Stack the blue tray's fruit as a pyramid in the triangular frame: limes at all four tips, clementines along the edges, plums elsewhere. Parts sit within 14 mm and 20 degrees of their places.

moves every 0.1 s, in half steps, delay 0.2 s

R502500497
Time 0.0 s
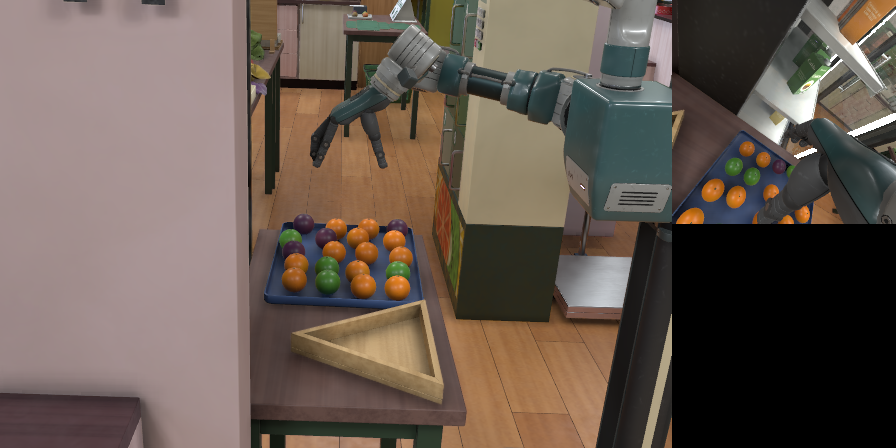C522 R509596575499600499400499500096t515488623i521606624m504606625r487607622l472604602e547568655

hold
Ri501500500r500489501l500498501
Ri502500500m501500500r500458494l502476507
Rm502500500r502437467l506446496
R503498500m502500500r503449447l507439468
Ri501500500r502476456l505461455
Rr501496479l501489465
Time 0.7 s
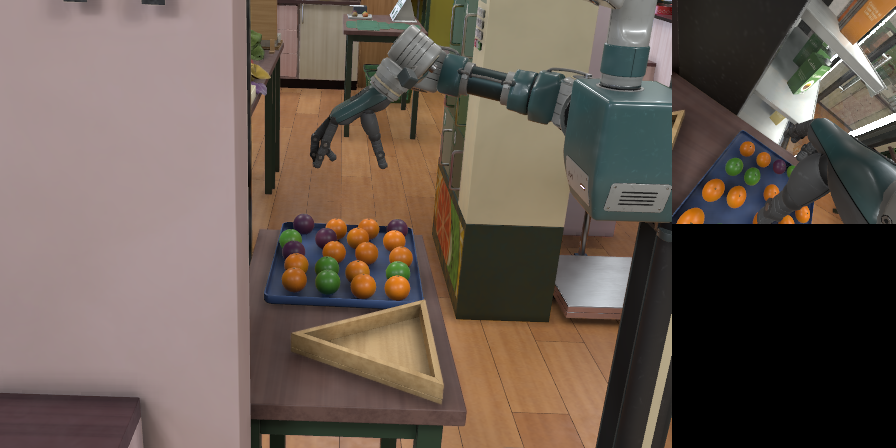C522 R509596574499600499400499500096t515488623i523605624m505606625r488563614l474577609e547568655

Rl500501483
Rr500500498
Rr500501496l501500497 B500500505
B500500518
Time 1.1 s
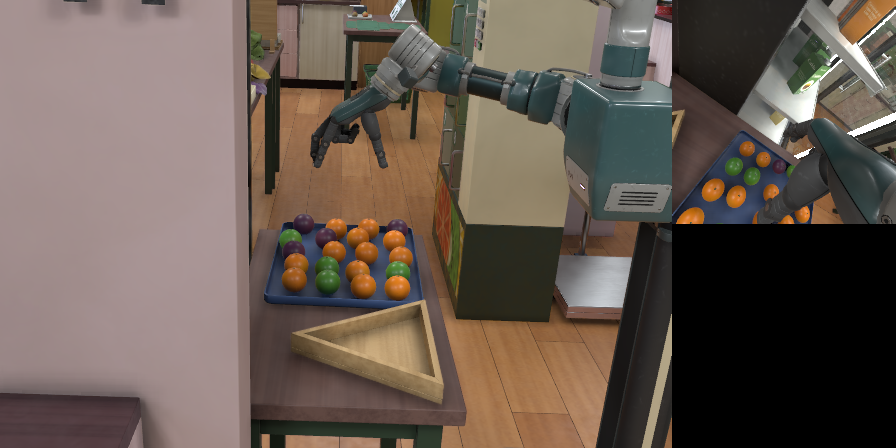C522 R509596575499600499400499500096t515488623i524605624m506606625r490539570l478539563e547568655

Rr500500498 B500500536
R501500496r500500499 B500500551
B500500561
B500500566
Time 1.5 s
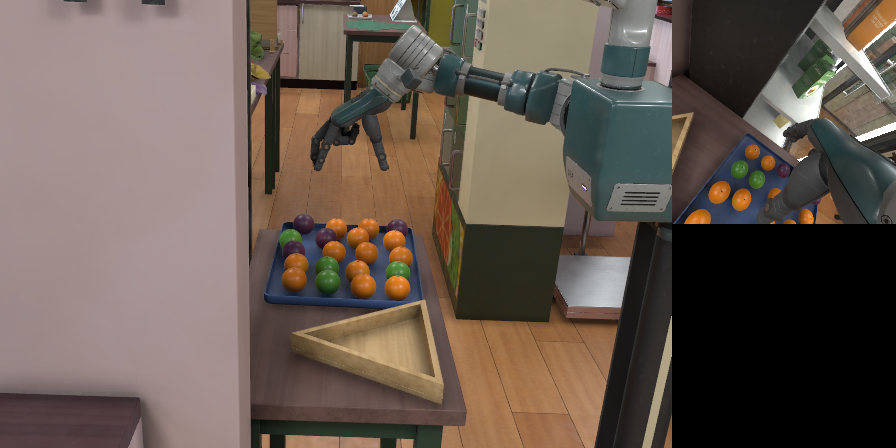C522 R509596570499600499400499497096t515488623i524605624m506606625r490540567l479539560e543568650

B500500565
B500500559
B500500548
B500500532
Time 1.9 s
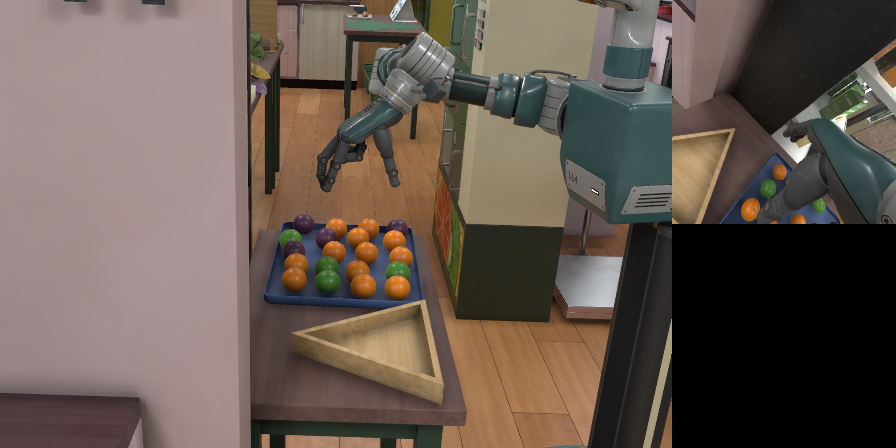C522 R513596543500600499403500476096t515488623i524605624m506606625r490540566l479539560e531568630

B500500514
hold
hold
hold
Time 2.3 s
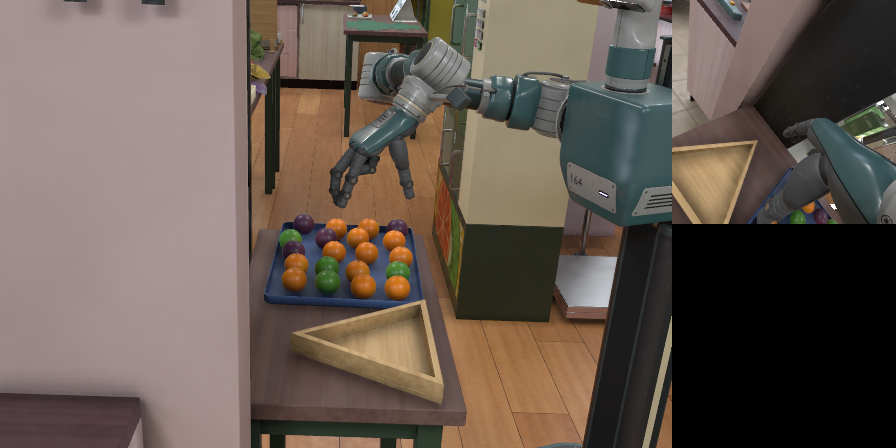C522 R518596530500600499406499466096t515488623i524605624m506606625r490540566l479539560e527568619

hold
hold
hold
R502498497497500498500
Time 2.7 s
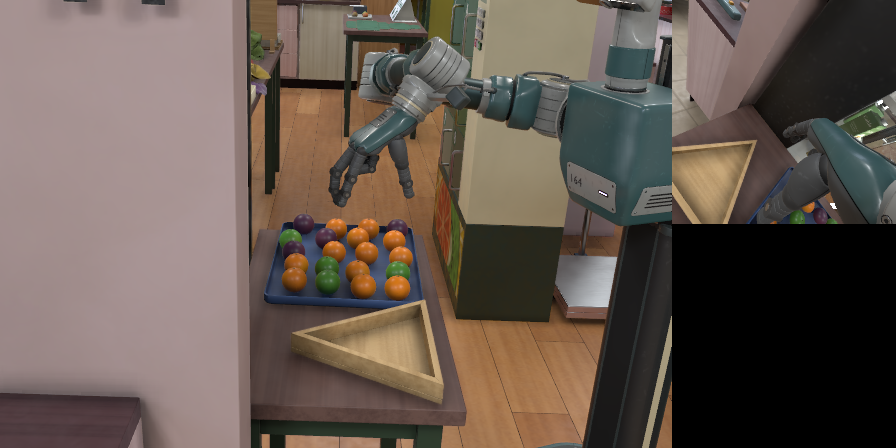C522 R518596530500600499406499466096t515488623i524605624m506606625r490540566l479539560e527568619

R505496494492500494500
R505494491487500490500
R504492488483498487500
R504488485478498483500
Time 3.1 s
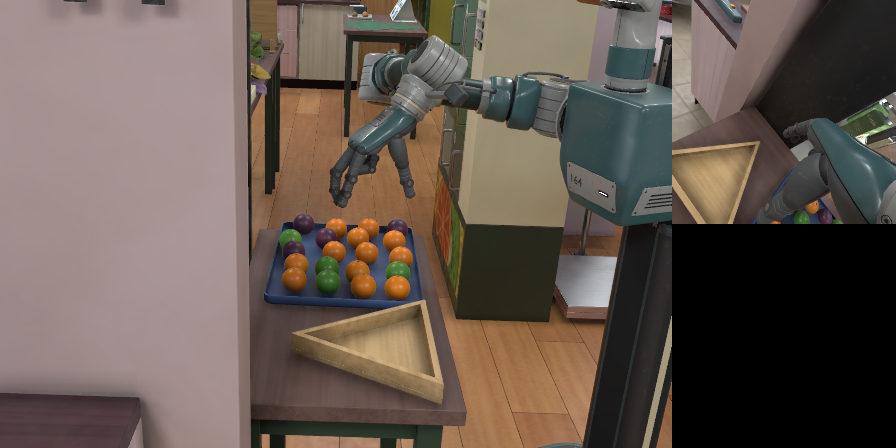C522 R518596530502600496406501466096t515488623i524605624m506606625r490540566l479539560e527569620

R506486482475500480500
R509484479470500477500e501522521
R512480474467500474500e502522524
R516478472465500470500e503520520
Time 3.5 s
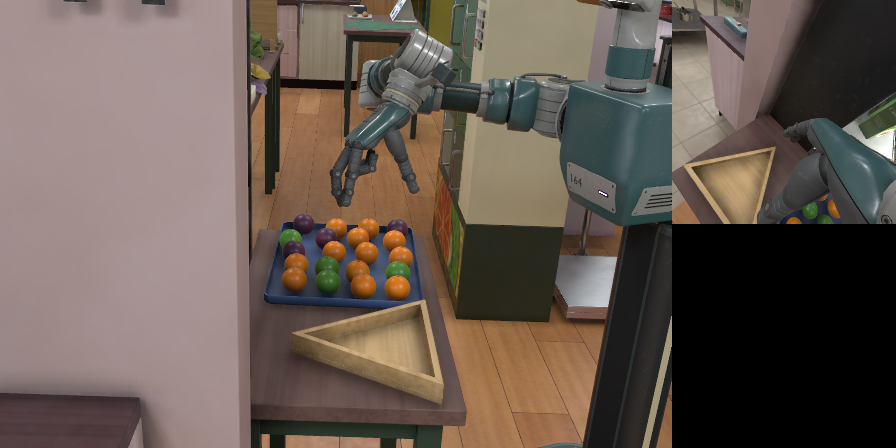C522 R519593525516596478407508464096t515488623i524605624m506606625r490540566l479539560e527573623

R520478467463502466500e503524520
R525478464461504462500e503526520
R531476460459504458500e503524512
R536476460460506454500e503524510
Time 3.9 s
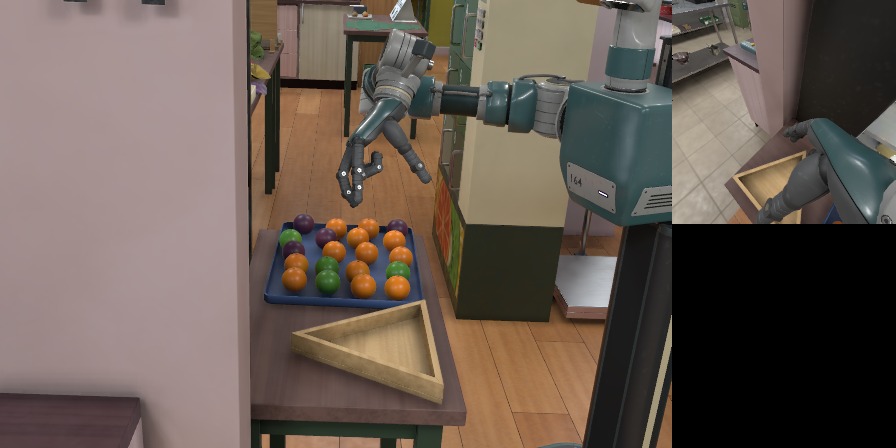C522 R523588518537580453410519461096t515488623i524605624m506606625r490540566l479539560e527577627

R540474458459508448500e503524510
R540472458461508442500e502524507
R538468461461508437500e503522510
R533468464463510431500e504526505
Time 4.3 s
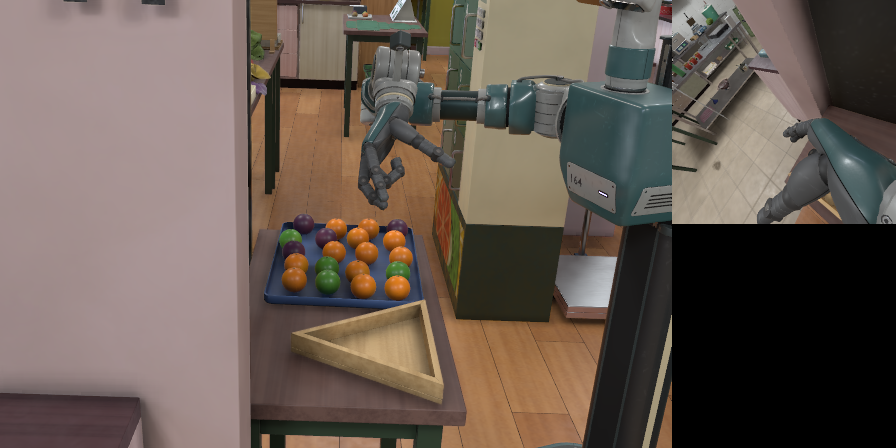C522 R532581508558544431419538456096t515488623i524605624m506606625r490540566l479539560e528582629

R523464470465512425500e503528502
R515462474464512419500e503524502
R503464480465512415500e504526505
R487464487466514413500e504526501
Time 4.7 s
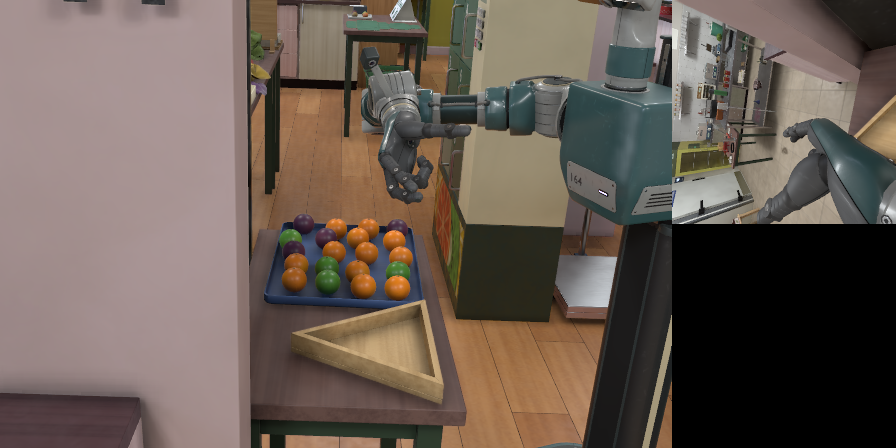C522 R537571501561490422443563447096t515488623i524605624m506606625r490540566l479539560e528586630

R472468494467516409500e504526501
R458472498465516405500e504526501
R445476506465516405500
R434480510467518406500
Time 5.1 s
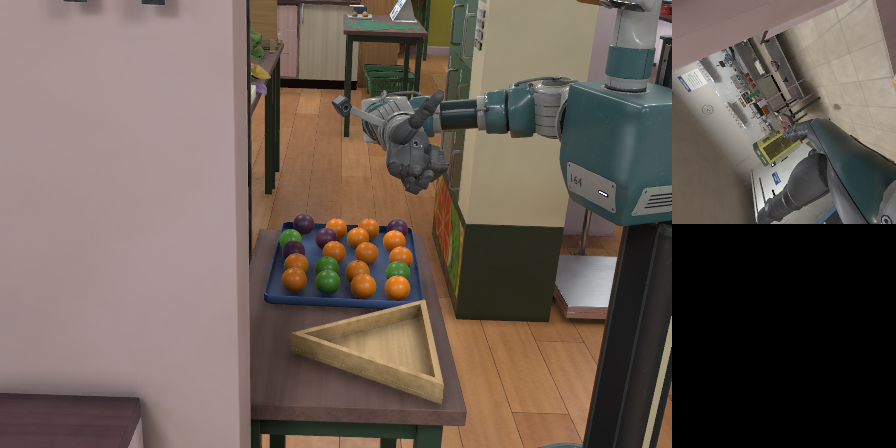C522 R532561499527437427485572432096t515488623i524605624m506606625r490540566l479539560e529591631

R429486513470522411500e500510490
R433490511476524423500e498506486
R441498508483522437500e496494482
R452500503490522447500e494482485
